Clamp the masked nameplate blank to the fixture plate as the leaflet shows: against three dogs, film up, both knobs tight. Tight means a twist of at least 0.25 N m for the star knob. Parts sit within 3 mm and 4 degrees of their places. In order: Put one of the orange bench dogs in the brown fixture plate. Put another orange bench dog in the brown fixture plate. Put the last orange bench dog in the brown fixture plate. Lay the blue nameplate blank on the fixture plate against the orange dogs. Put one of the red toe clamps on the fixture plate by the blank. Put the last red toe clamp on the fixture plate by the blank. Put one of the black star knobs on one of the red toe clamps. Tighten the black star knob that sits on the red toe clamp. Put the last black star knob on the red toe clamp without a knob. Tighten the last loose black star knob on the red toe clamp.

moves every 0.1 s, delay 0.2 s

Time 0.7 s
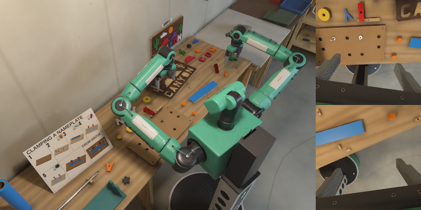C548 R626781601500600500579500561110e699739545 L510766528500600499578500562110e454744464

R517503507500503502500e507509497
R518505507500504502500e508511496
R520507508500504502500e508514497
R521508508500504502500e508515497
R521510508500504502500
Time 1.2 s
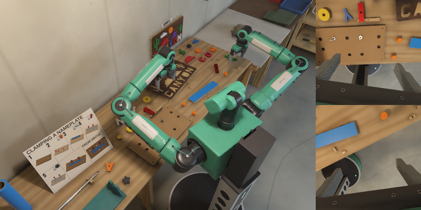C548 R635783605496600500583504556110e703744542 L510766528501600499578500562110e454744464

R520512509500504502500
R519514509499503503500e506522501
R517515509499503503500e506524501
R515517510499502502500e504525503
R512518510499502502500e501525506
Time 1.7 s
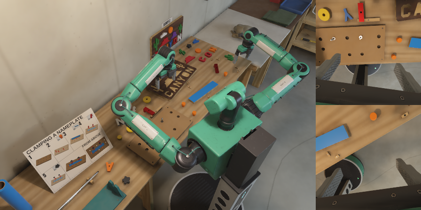C548 R645790611490600499586509551110e708753541 L510766528501600499578500562110e454744464

R508519510499501502500e499526508
R505519510499500501500e496524511
R502519510499499501500e495524512
R499518511499499501500e493523514
R496516511499498500500e490520515
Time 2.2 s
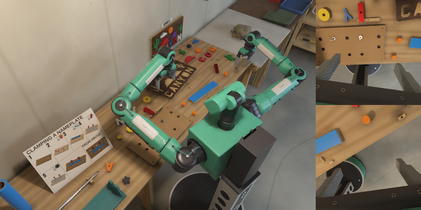C548 R650800617487599497586513549110e708765543 L510766528500600499578500562110e454744463

R494514512499498499500
R491512511500497499500
R490509512500497499500e487512516
R490507511501497498500e486508516 Le501499502
R489505511501497498500e486505515 Le502500502
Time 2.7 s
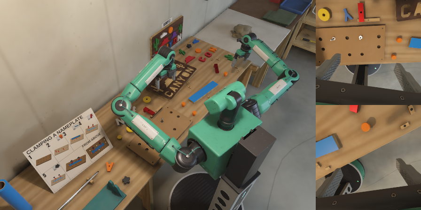C548 R646808624487599494584514552110e704774550 L510766528500600499578500562110e454744463

R488501511501497498500e485505516
R489499511501497497500e485502516
R489498510502497496500e485498514 Le501499501
R491496509502497497500e487497513
R492494509502497497500e488497511 Le501501501
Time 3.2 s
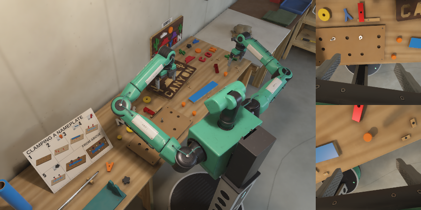C548 R641810631492600495581510557110e697776557 L510766528500600499578500562110e454744463

R493495508502498497500e488496510
R494494507502498497500e490495508 Le502500502
R495494505502498498500e492495506
R496493504502499498500e492496506
R497495503501499498500e493498505
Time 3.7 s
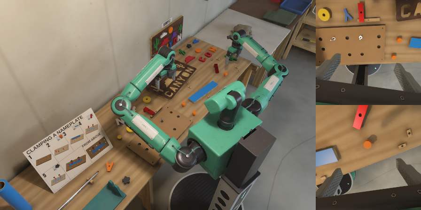C548 R637808636498600498579503561110e691774562 L510766528500600499578500562110e454744463

R498496501501499499500e495499504
R499497500e496498503
hold
hold
hold
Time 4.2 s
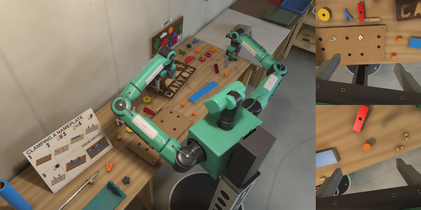C548 R636806638500600500578501562110e689773563 L510766528500600499578500562110e454743463

hold
hold
R500498497
R500497497
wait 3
R499505498500500499492 L504507502500500500496e503499503
R500513498500500499472 L510516507500500500486e505494503
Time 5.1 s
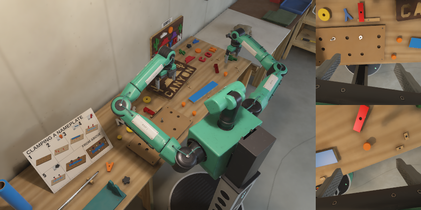C548 R636806637499600500578501562110e690773563 L510766528500600499578500562110e454744463

R500525499 L520530514e511484505
R501533499501500500473 L527541520501500500489e516486512
R501538499 L530549523e518501522
R500536499501500500492 L531552524501500500489
R499528499 L532553524
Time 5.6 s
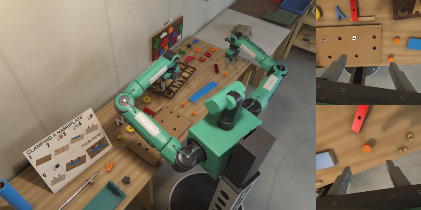C548 R636814637500600500578500562072e691774562 L516775533500600499578500562087e458739466

R499517499 L533553524501500500489
R500507498 L533553524
R500501498 L533552524501500500493
L530551522
L525549518
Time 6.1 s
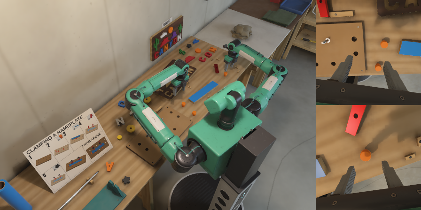C548 R636829637500600500578499563054e692776561 L535806548500600499578501562063e470750482

L516538511
L508525505
L502512501
L501504500501500500503
hold
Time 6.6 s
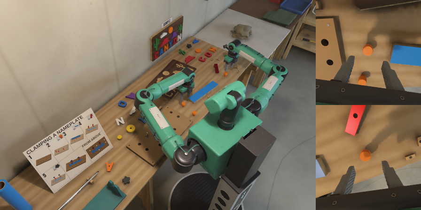C548 R636829637500600500578499563054e692776561 L546828556500600499578501562056e479762492

L501499498501500500495
L500499498
hold
hold
hold
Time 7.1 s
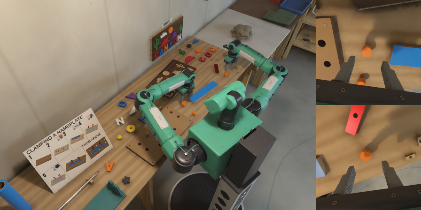C548 R636829637500600500578499563054e692776561 L546829556500600501578500562054e480763492

hold
L500498498
hold
L499498498
hold
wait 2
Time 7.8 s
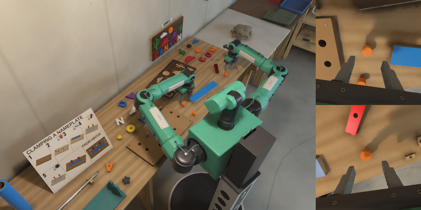C548 R636829637500600500578499563054e692776561 L546829556500600500578500562054e479763492

L499508498
L498518498499500500500
L497526498e502514503
L497528499e501514502
L499522499e503512503
L500514498500500500460
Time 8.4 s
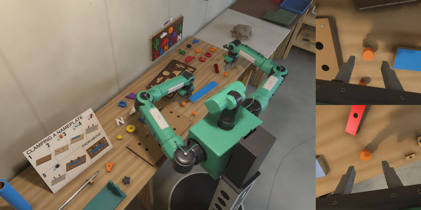C548 R636829637500600500578499563054e692776561 L545836556500600499578501562054e479766492

L500506499501500500460
L500501499501500500460
L499499498500500500473
L500498498
L500490499
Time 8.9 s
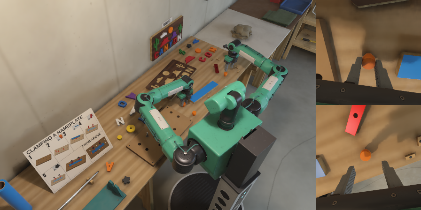C548 R636829637500600500578499563054e692776561 L545843556500600500578500562027e479769493

L500480499
L498465497
L496455493
L488460482
L480472471
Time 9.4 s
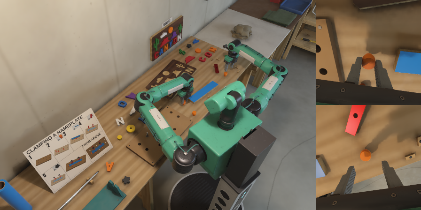C548 R636829637500600500578499563054e692776561 L545837556500600499578500562027e479765492

L471485460
L466494452
L463499448e459494460
L463500447
L463500447
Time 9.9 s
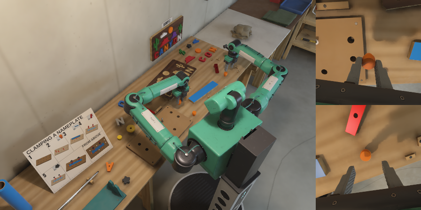C548 R636829637500600500578499563054e692776561 L533822540500600500578500562027e464758479

L463500447
L463500447
L463500447e470501444
L463499447e473502440
L463499447e477505437
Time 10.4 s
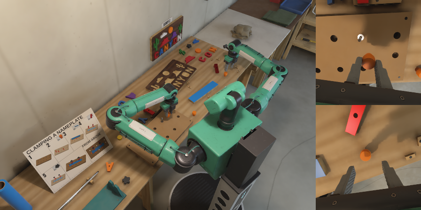C548 R636829637500600500578499563054e692776561 L514822513500600500578500562027e444757453

L462501447e481506432
L462501447e486507429
L462500447e491509425
L464501449e497513427
L469508456e501515435
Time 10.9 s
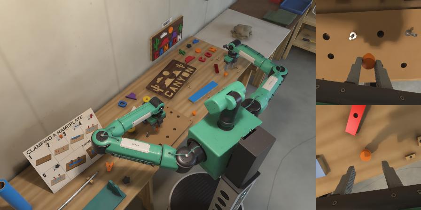C548 R636829637500600500578499563054e692776561 L495822486500600500578500562027e432759418

L476516465
L485519479
L493517490
L498510496
hold
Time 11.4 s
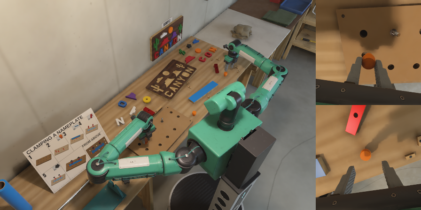C548 R636829637500600501578499563054e692776561 L481827466501600500578500562027e432766388

hold
L503505496
L505511492
L505516491501500501500
L505518491
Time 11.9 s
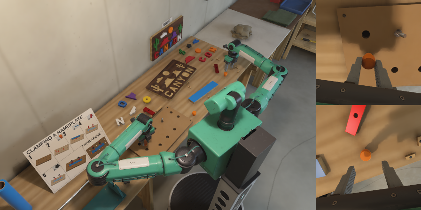C548 R636829637500600500578499563054e692776561 L481830465500600500578500562027e432768387

L503519494
L501517498
L500514499
L500510499
hold
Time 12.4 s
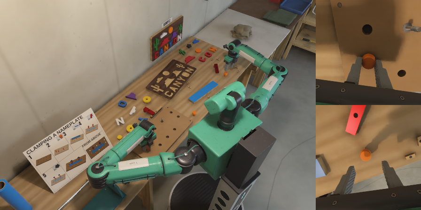C548 R636829637500600501578499563054e692776561 L483840462500600500578500562027e432772386

L500501499
hold
hold
R497507500
R494517502499501500500
R494524502
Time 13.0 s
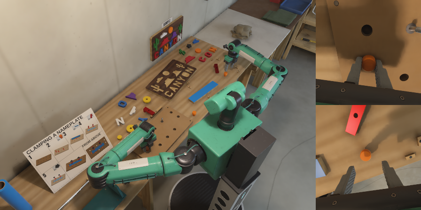C548 R636829637500600500578499563054e692776561 L483843462499600500578500562027e432773386

R497525501500500500500
R499521499
R500514499501500500460 L500499499500500500519
R500507499500500500460
R500501499500500500460
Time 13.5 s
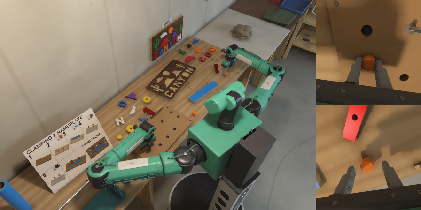C548 R634841638501600499578500562054e690778563 L483843462500600500578500562027e432773386

R499499499500500500490
R499498499500500500490 L500498498
R500490499500500500490 L500491498e500494498
R500480498 L499482498e501491497
R497467494 L494469497e503487492
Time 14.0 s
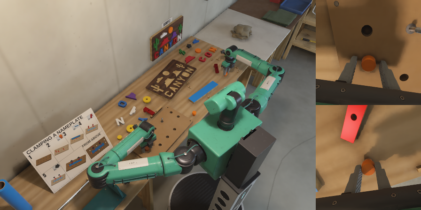C548 R634843638501600499578500562027e689779563 L483843462500600500578500562046e432773386

R492461489 L487459494e505487482
R482467477 L478454491e508488475
R472479465 L470454488
R465490456 L466455487
R462497452 L465456486
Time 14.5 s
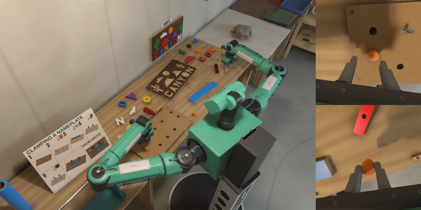C548 R630828634501600500578500562027e691777562 L478826460500600500578500562046e434767378

R460499450 L465457487499500500500
R459499450e494498506 L468461488
R459500450e490498509 L476470491
R459500450e487499512 L484481494500500500500
R460500449e483500513 L492491497
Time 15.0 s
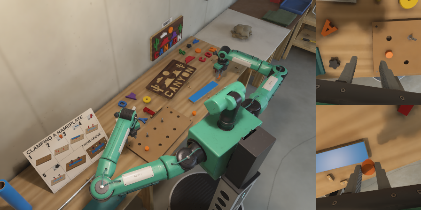C548 R610826610501600501578499562027e691776562 L460803454500600500578500562046e439766366

R459499450 L498496498
R460499450
R460500449
R460499449
R460499450e458499521
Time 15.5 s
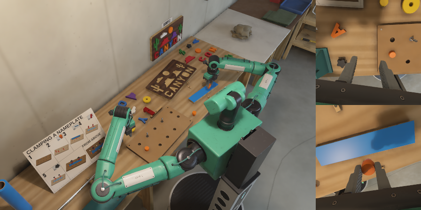C548 R589826584501600501578499562027e681776569 L455798453500600500578500562046e440765364

R459499450498500501500e453497521
R459499450
R461500450499500500500
R461499450
R461499450
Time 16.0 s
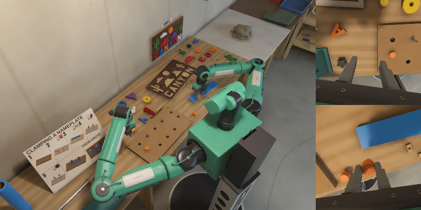C548 R568826558500600500579500562027e659776580 L455798453500600500578500562046e440766364

R461498450e431498506
R461499450e431496501
R461499450
R461499451499500500500
R461498451
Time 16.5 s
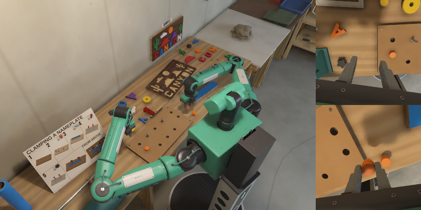C548 R547825532501600500579499562027e623775584 L455798453500600500578500562046e440766364

R462499451
R462499451
R462499451
R462498451e443498469
R462498451e447497466
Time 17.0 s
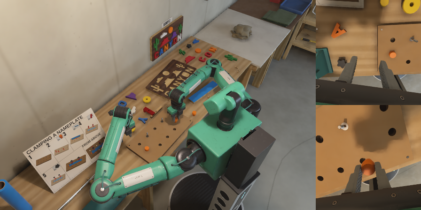C548 R526825506501600500579499562027e587775576 L455798453500600500578500562046e440766364

R462500452499500501500e450499462
R466505457e458502464
R472508465
R482511478
R492511489
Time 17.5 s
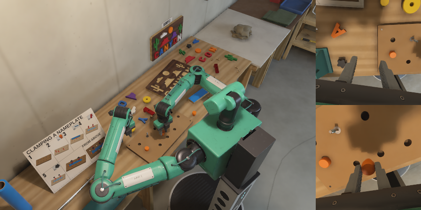C548 R505826480501600500579499562027e559774557 L455799453500600500578500562046e440766364

R498507497
hold
hold
hold
hold
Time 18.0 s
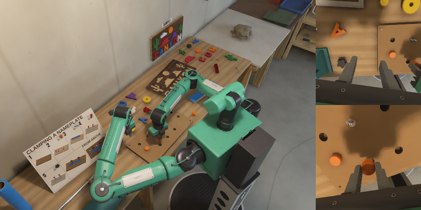C548 R500830474500600500579500562027e553777551 L455798453500600500578500562046e440765365

hold
R503500502 L502499501
L503499501
hold
R502499500
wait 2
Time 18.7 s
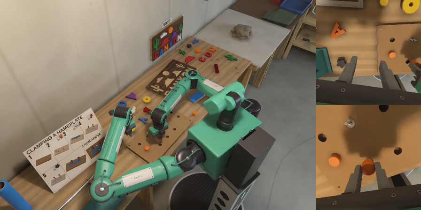C548 R501831475500600500579500562027e554777552 L456798453500600500578500562046e440765365

R503502498
R506506495
R507511493
R507514493
R505516495
R503516498
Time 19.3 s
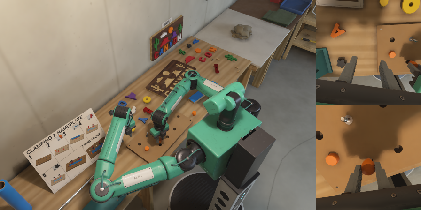C548 R502833473500600500579500562027e554778551 L456798453500600500578500562046e440765365

R502513499
R502510500
R502506500
hold
hold
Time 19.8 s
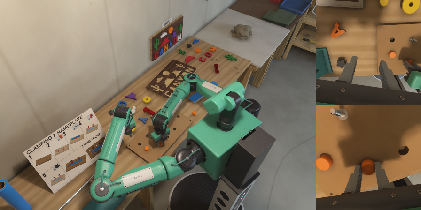C548 R503841472500600500578500562027e553782551 L455798453500600500578500562046e440765365

R501499499500500500519
hold
hold
hold
hold
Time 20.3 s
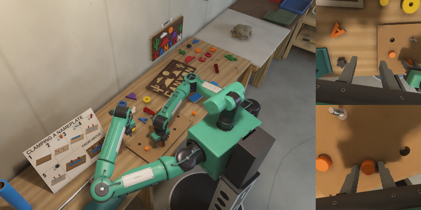C548 R503842472500600500578500562046e553783551 L456798453500600500578500562046e440765365

R502493501
R503485502
R507478508501497500505
R513474518501492500500 L502499500
R522476531500487500500 L507500504
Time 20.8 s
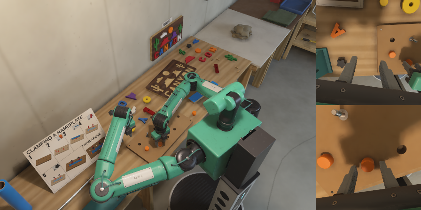C548 R503839472500600500578500562046e554782551 L455798453500600500578500562046e440765365

R530484542500483500504e537490534 L514502510500500500504
R534490549500481501500e546493538 L527505520
R536492550500480501504e552495536 L539508528e489483538
R536492550500479500500 L547510535e487480550
R536492551500479500503 L550510537e489480560
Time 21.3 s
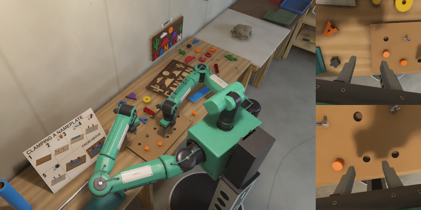C548 R517829492499600500558500581059e569776565 L463800459500600500578500562050e438763370

R536492551501479500500 L552511538e491482565
R536493550501479500504 L552511538e496484570
R536492550501479500500 L552511538e501486573
R536492550501479500503 L552511538e507488575
R536492550501480500500 L553511538e512490575
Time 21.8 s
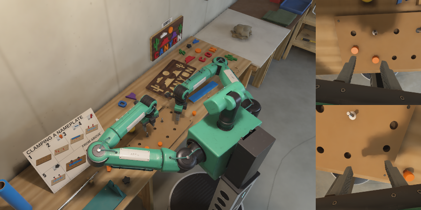C548 R535825519500600500523500597066e601774581 L489806478500600499578501562050e433753402

R536492550501480500504 L553511538501500499504e518493574
R536492550501479500500 L552511538e523496571
R535492550501479500503 L552511538e528498569
R534492550501479500500 L551511538e533501566
R535491549501479500504 L551511538e536502561
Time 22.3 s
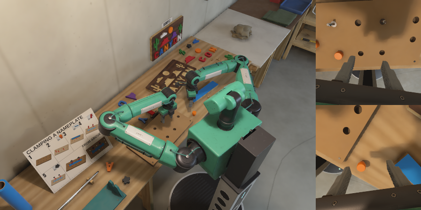C548 R554821545500600500485500599076e635774584 L516813498500600499578500562054e440747441

R535491549501479500500 L551511538e539504557
R534491549501479500503 L551510538e542506553
R533492548501480500500 L551511537e544508549
R532492545501481500500 L550511537e547510545
R525493536501484500500 L545513534e544512538
